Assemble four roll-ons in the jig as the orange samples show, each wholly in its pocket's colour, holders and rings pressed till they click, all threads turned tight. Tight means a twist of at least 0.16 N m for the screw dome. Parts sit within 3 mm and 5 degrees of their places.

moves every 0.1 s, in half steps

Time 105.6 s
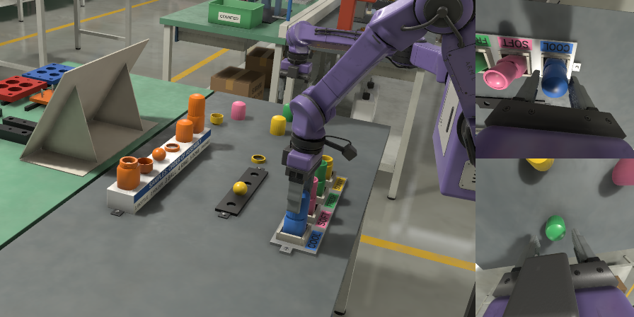C526 R560656695500600500406500535066e639599668 L546653512500600500467500406058e586533476

L498500499500338500500
L498500499500338500500
L500500500500366500500
L500500500500414500500
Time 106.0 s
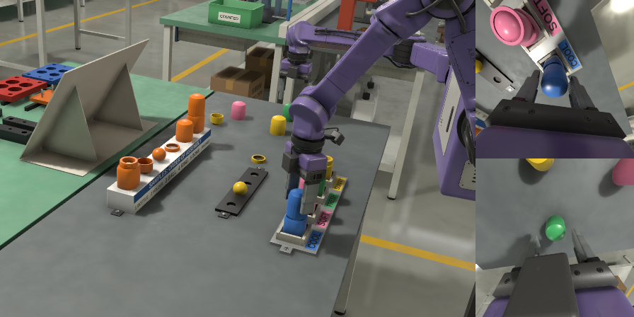C526 R560657695500600500406500535066e639599668 L546653511500600500551500414058e591531489

L500500500500458500481
hold
hold
hold
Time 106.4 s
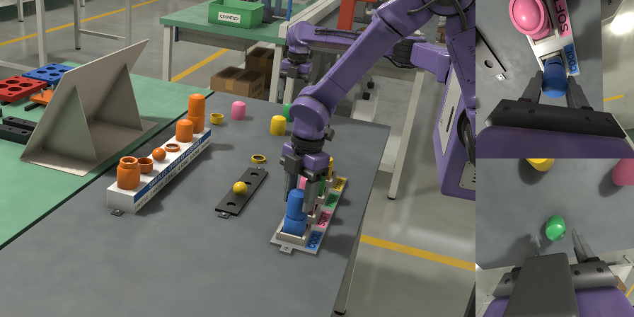C526 R560656695500600500406500535066e639599668 L546653512500600500566500425046e593531491

L500500500500528500491
L500500500500576500500
L500500500500620500500e475506436
L500502500501648498500
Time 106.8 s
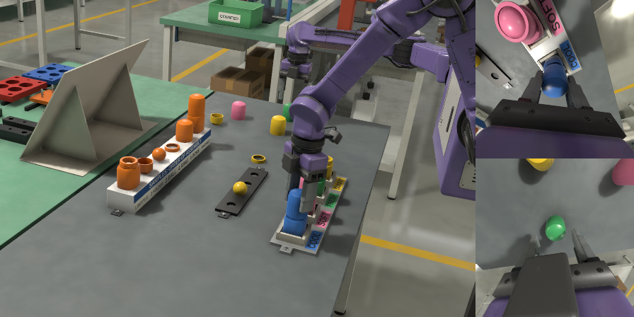C526 R560657695500600500406500535066e639599668 L546653512500600500541500409046e591531488

L501502498501658498500
L500502500501660498500
L500502500503660499500
L500502500501660498500
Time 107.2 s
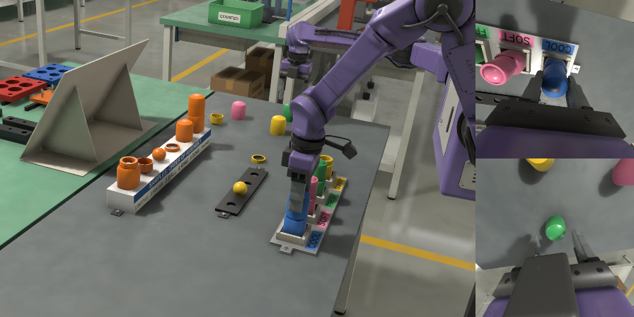C526 R560656695500600500406500535066e639599668 L546653511500600500456500410046e586534475

L500502500501660498500e465542411
L501502498500662500500
L501502498500662500500
L500502500503662499500e468558417
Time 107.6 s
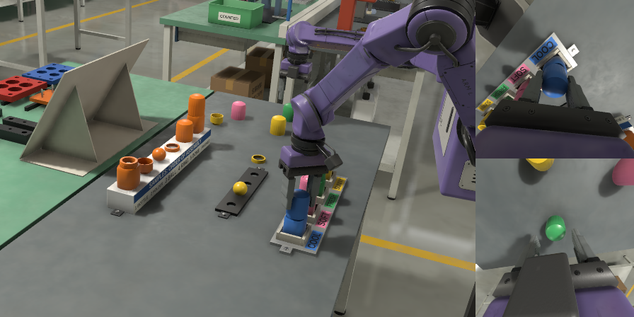C526 R560657695500600500406500535066e639599668 L546653511500600500403500477046e580540461

L500504500501660498500
L500504500501660498500e472566429
L500504500500660500500
L500504500501662498500
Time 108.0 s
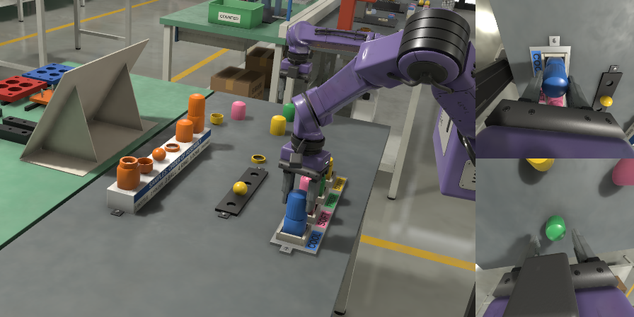C526 R560656695500600500406500535066e639599668 L546653511500600500414500552046e576550450

L500504500501662498500
L500504500501662498500e483562453
L500504500503662499500
L500504500503662499500
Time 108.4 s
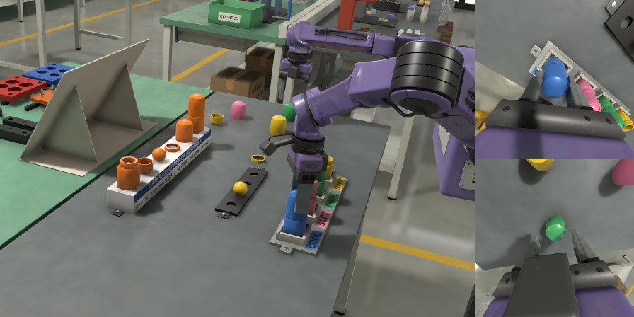C526 R560656695500600500406500535066e639599668 L546653512500600499486501599046e573559443

L500504500503662499500
L502504501500660500500e491550473
L500504500500634500500
L500504500500588500500
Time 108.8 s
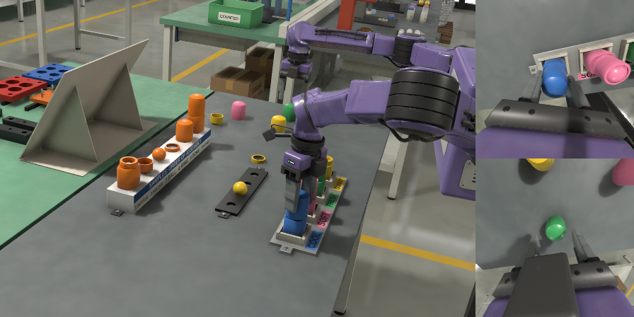C526 R560657695500600500406500535066e639599668 L546653511500600500574500568046e572567438

hold
L503502499500518500500
L503502499
hold
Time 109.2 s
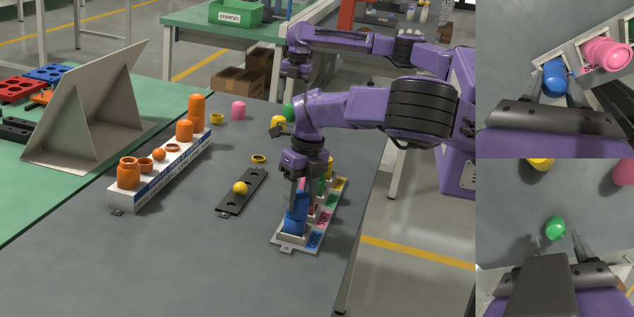C526 R560657695500600500406500535066e639599668 L546653512500600500584500554046e572568437

hold
R498526499
R497552501 L501502498498500499500
R497566501 L501502498498482499500
R499562502 L501502498498464499500
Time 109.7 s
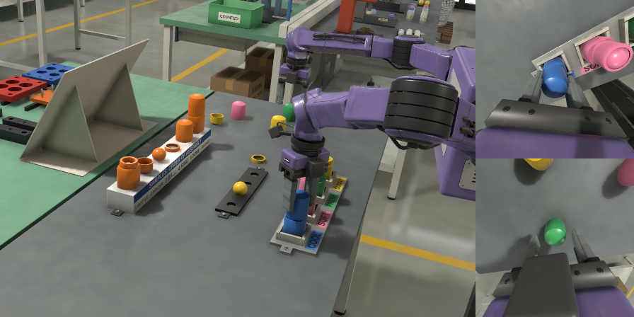C526 R559662695500600500406500535066e638601667 L546653512500600500584500555046e572568437

R500540500 L501500498500462500500
R501522498499500502473 L501500498500474500518
L500500500
hold
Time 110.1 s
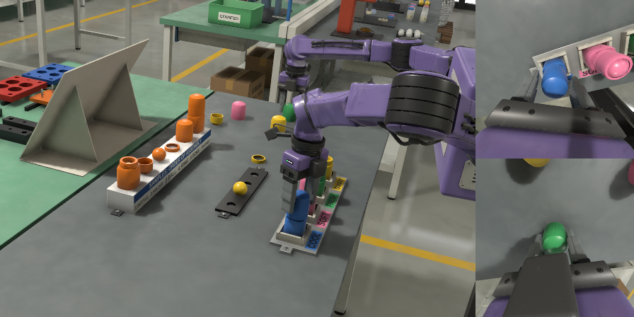C526 R559667695500600500406500535046e638602667 L546653511500600500574500567064e572567438

hold
R498496499 L502498501
R500472493 L500482500
R500442481500498500490 L500462500
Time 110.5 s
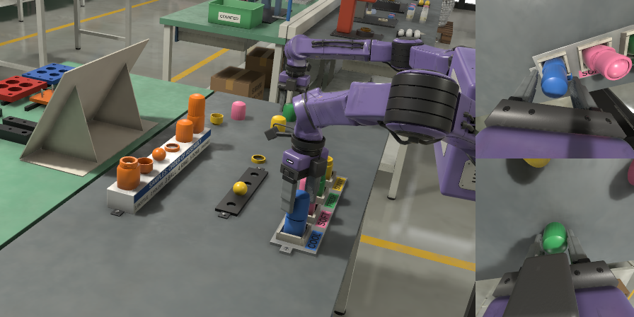C526 R559667695500600499406500535046e638602667 L546653511500600500574500568064e572566438

R501418453502486501500 L498438499
R504414424500470500500e531480508 L495424497500496500500
R504426393500450500500e526488507 L479424491500472500500
R506444376499436497500 L462432485500444500488
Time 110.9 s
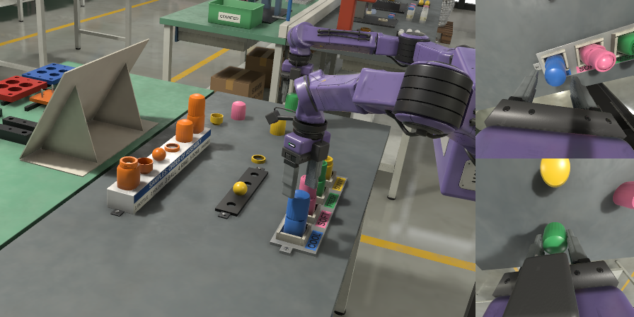C526 R560654685499600500403499523046e642598669 L545642511500600500571500570064e576563437

R506460366499428497500 L446448480498420499500
R504468360498426499500 L441464477498410499500e510474511
R506472358498424499500 L451486480500406500500
R507476357500424500500 L464506486500410500500
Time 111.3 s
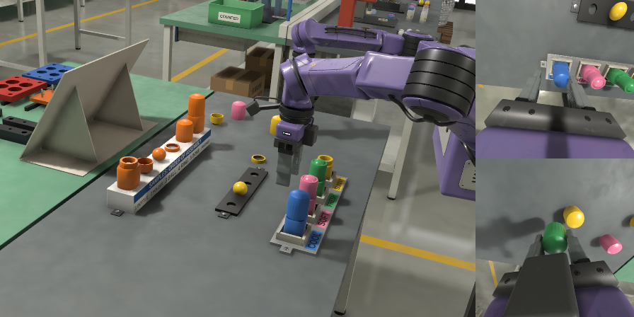C526 R560648664500600500401500484046e644597669 L537636508500600500533500594052e578558438

R507476357500424500500 L481516493500434500500
R505476356500424500500 L491516496
R505476356498424499500e457500489
R505474356498424499500e449502486 L498506499
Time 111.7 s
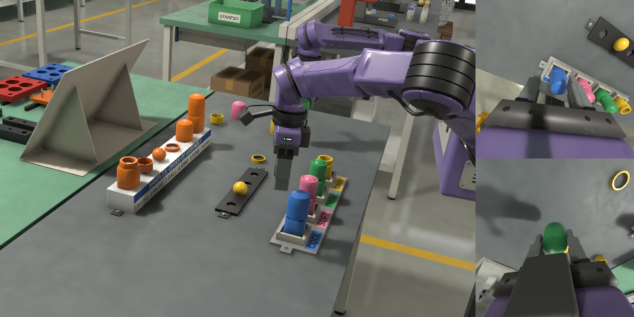C526 R561644641499600501416500445046e640596668 L535638507500600500505500600052e577557440

R507474357498426499500e443502482
R506474358498426499500e438502479
R507474360498426499500e431498474
R506476358500424500500e425500466
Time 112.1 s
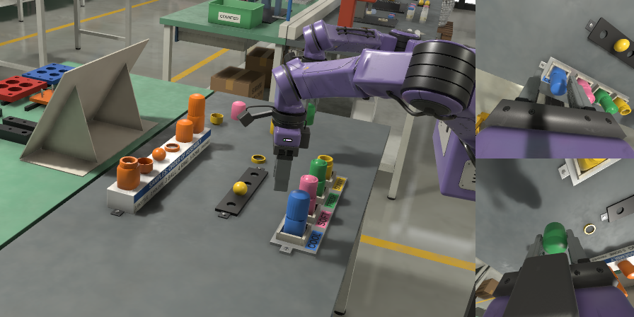C526 R562640619500600500445500416046e631597665 L534638507500600500505500600052e577557440

R506474358500424500500e419498460 Le499502497
R506472358500424500500e413496451
R507476360498426499500e411498443
R506474358497426501500e412496436
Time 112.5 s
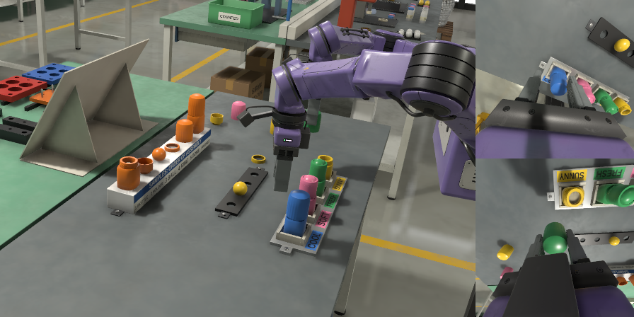C526 R562637599500600501479501402046e617596658 L534638507500600500505500600052e577557440

R506474358497426501500e412496426
R507476360499426502500e413494418
R506480366500426500500e419500415
R505486375500428500500e428506413
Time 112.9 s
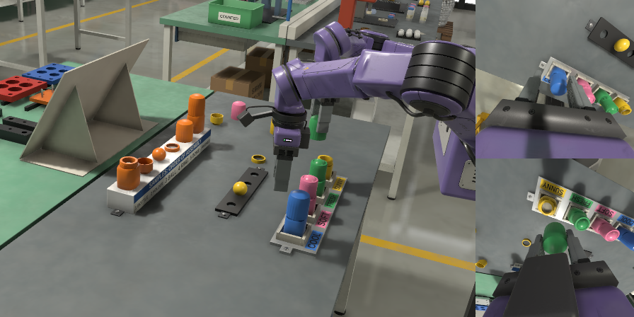C526 R563633574500600500525500403046e603595646 L534638507500600500505500600052e577557440

R504496393498434499500e442516420
R504508417497444501500
R504514450499462502500
R502518475499480502500
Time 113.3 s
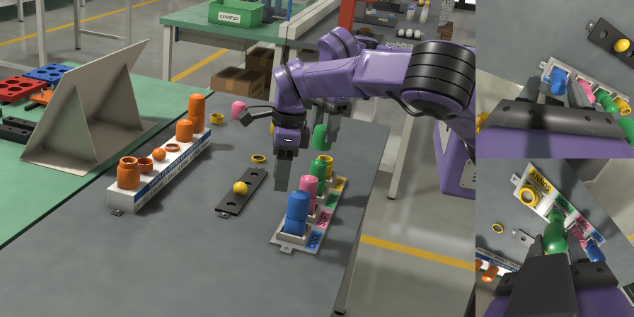C526 R563632560500600500553500415046e595598635 L534638507500600500505500600052e577556440

hold
R501508498
hold
hold
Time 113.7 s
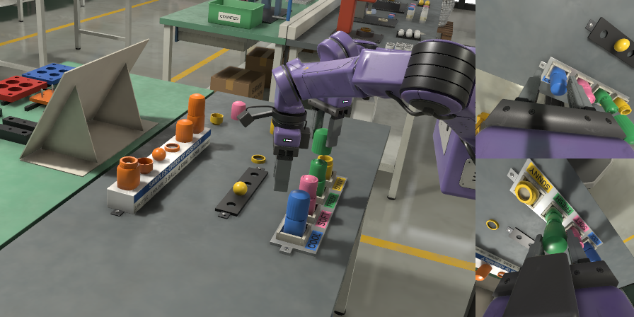C526 R564634558500600500557500418046e595599634 L534638507500600500505500600052e577556440

hold
R502518501
R502536501
R503548502
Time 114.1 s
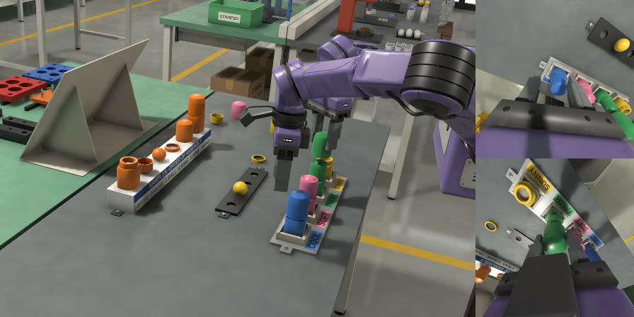C526 R564638558500600500557500418046e595601634 L534638507500600500505500600052e577556440

R502550501
R502554501e507546500
R500558500e508550498
R500558500e510552499
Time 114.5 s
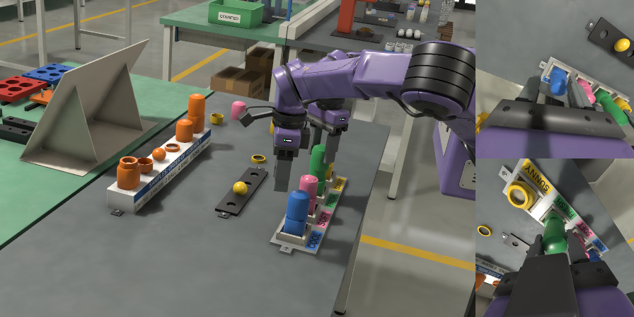C526 R564646559500600500557500418046e596608634 L534638507500600500505500600052e577557440

R500552500500508500500
R500538500500548500500
R500520500500598500500e500482507
R501508498500636500500e496460509
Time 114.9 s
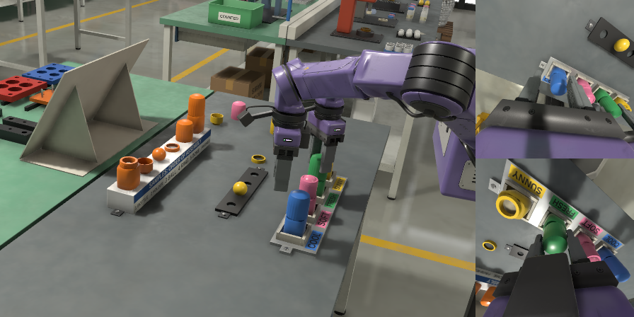C526 R564651559500600500531500405046e597610635 L534638507500600500505500600052e577557440

R503506499500654500500e496456509
R502506501500660500500
R500506500498662499500e497452508
R500506500498664499500
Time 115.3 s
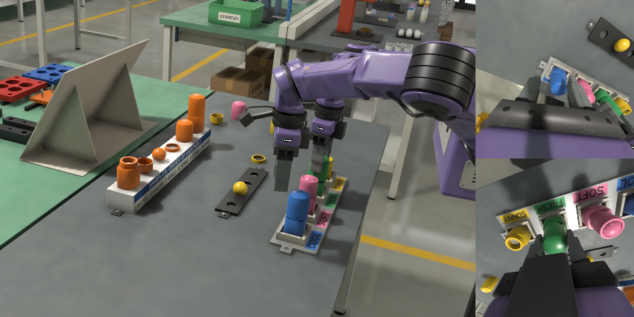C526 R564652558500600500448500414046e596602636 L534638507500600500505500600052e577557440

R500506500498664499500e498448503
R500506500501664498500e496450500
R500506500501664498500
R500506500501662498500e497448493
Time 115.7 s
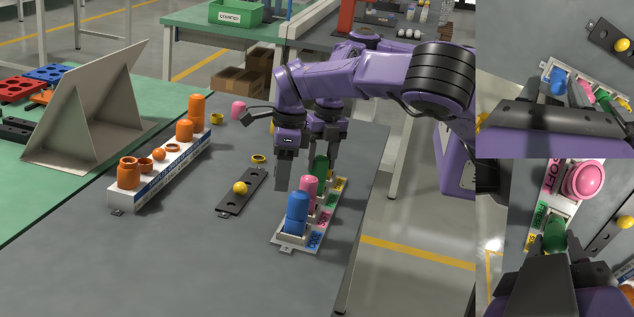C526 R564652558500600500401500487046e596594636 L535638507500600500505500600052e577557440

R502506501501662498500
R503506499501662498500e500450493
R503506499499664497500
R503506499499664497500e502448489
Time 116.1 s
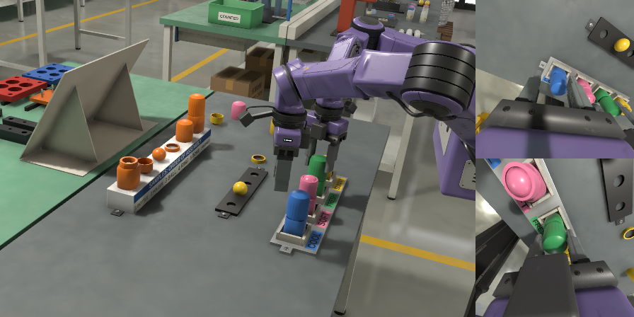C526 R564652559499600500427499568046e596585635 L535638507500600500505500600052e577557440

R503506499499664497500e503446485
R503506499499664497500
R503506499499664497500e505444482
R503506499499664497500
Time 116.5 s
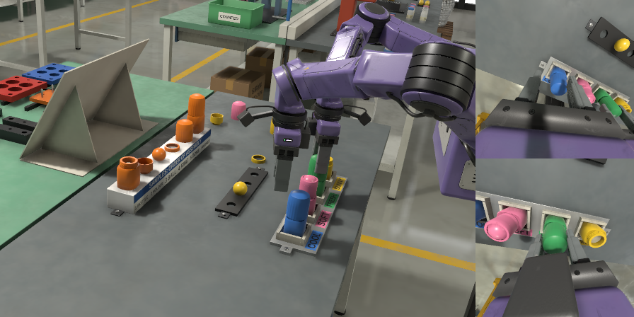C526 R563652559499600500507500600046e597576633 L535638507500600500505500600052e577557440

R503506499498664499500e507446478
R503506499498664499500
R503506499498654499500e510448473
R503506499498614499500
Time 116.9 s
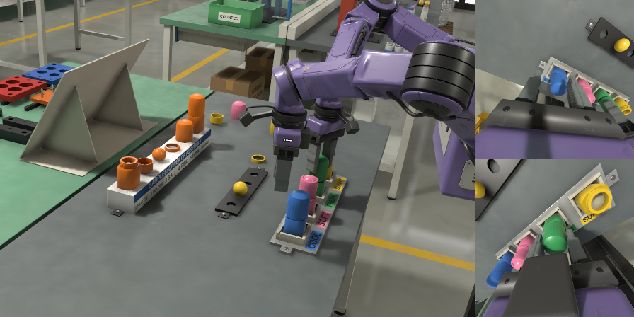C526 R564652559500600501580500560046e598566629 L535638507500600500505500600052e577557440

R501504498498566499500
hold
hold
hold
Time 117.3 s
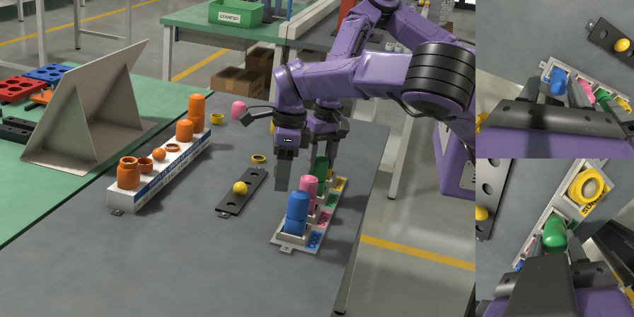C526 R564652559500600501590500543046e598563627 L535638507500600500505500600052e577557440

hold
R501504498498500499512
hold
hold
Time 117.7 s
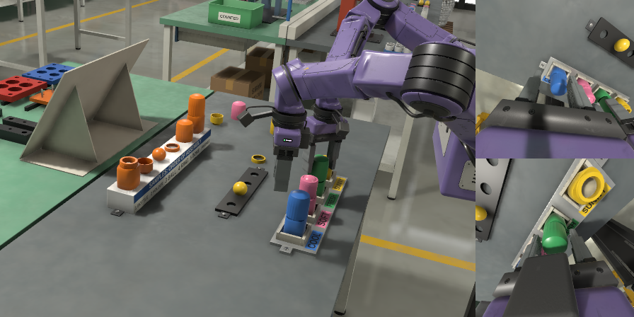C526 R564653559500600500590500543058e598563627 L534638507500600500505500600052e577557440

hold
R502500501500474500500
R502500501500428500500e494530517
R500500500500382500500e490550527
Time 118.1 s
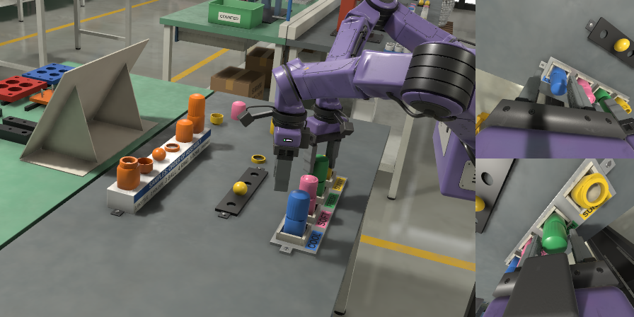C526 R564653559500600500584500554058e598565628 L534638507500600500505500600052e577557440

R500500500499354502500
R497500501499342502500e492562528
R500500500499338502500e492562523
R500500500500338500500e493564522
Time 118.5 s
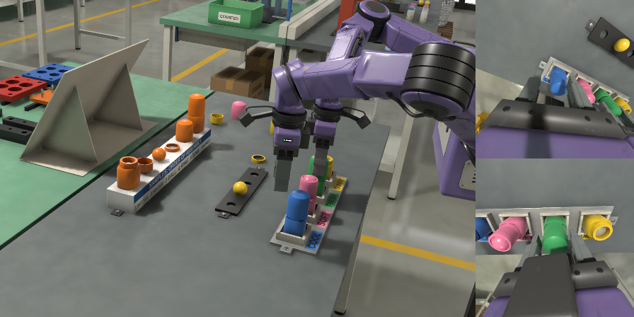C526 R564653559500600500518500598058e597574632 L534638507500600500505500600052e577557440

R500500500502338501500
R499502502502338501500e494560513
R499502502500338500500
R500502500500338500500e496560509
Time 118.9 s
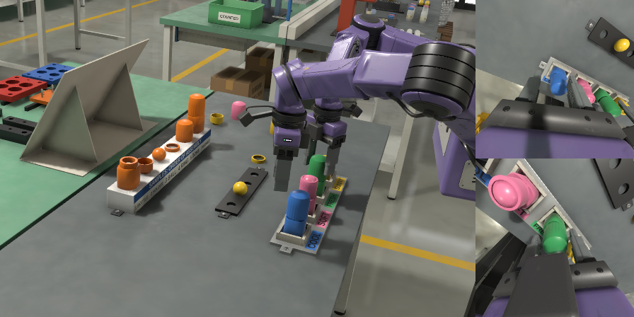C526 R564653559500600500427500568058e596583635 L534638507500600500505500600052e577557440

R500500500499340502500e499556509
R500500500499340502500e501558510
R500500500499338502500e501556506
R500500500500338500500e500556500
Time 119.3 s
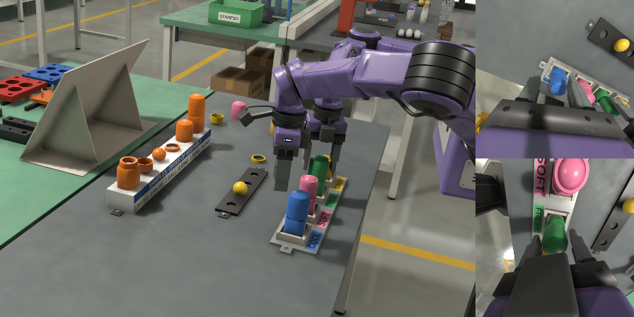C526 R563653559500600500401500487058e596592636 L534638507500600500505500600052e577557440

R500500500502338501500
R500500500502338501500e500552496
R500500500499338502500e504556498
R500500500500338500500e505560496
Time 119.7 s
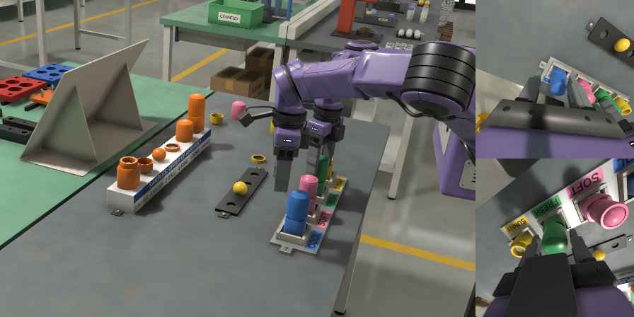C526 R563653559500600500448500415058e596601636 L534638507500600500505500600052e577557440

R500500500500338500500
R500500500500338500500e505556489
R500502500499338502500
R500500500499366502500
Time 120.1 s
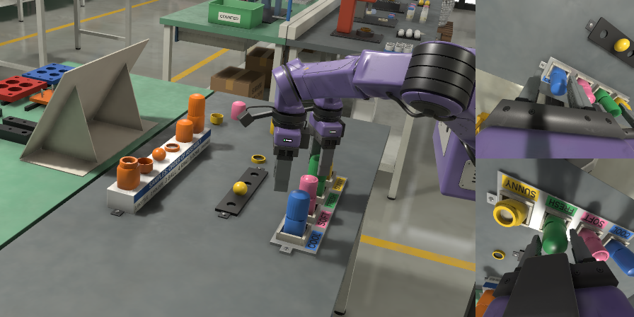C526 R563653559500600500533500406058e597610635 L534638507500600500505500600052e577557440

R500500500499412502500e506532494
R500500500500458500481
hold
hold
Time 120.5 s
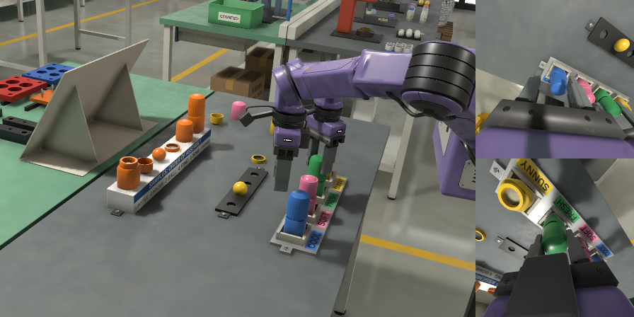C526 R563653559500600500558500418046e597613634 L534638507500600500505500600052e577557440

hold
R502500501500526500500
R502500501500574500492e497476508
R502500501500620500500
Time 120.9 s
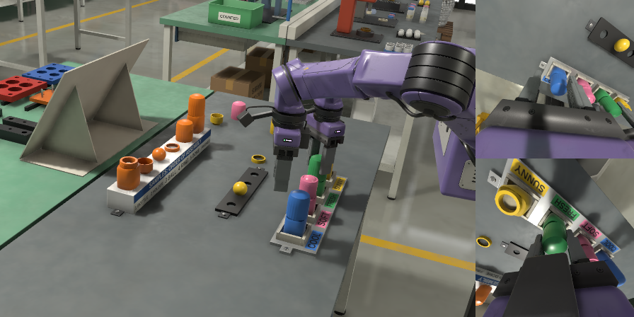C526 R563653559500600500540500408046e597612634 L534638507500600500505500600052e577557440

R500502500500648500500e494452510
R501502498499658497500
R501502498499660497500e494448506
R501502498498662499500e497450508
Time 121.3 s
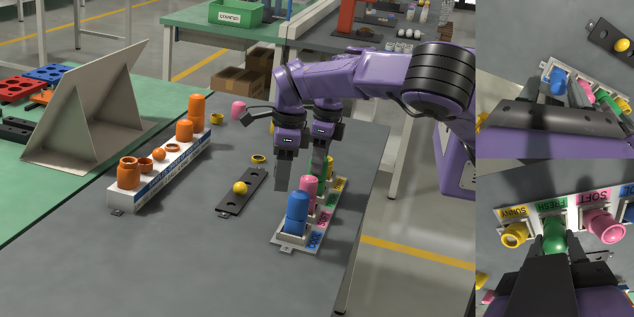C526 R563653559500600500457500410046e596604636 L534638507500600500505500600052e577557440

R503502499498662499500e498454503
R503502499498662499500
R501502498498662499500e500448500
R501502498498662499500e498450496
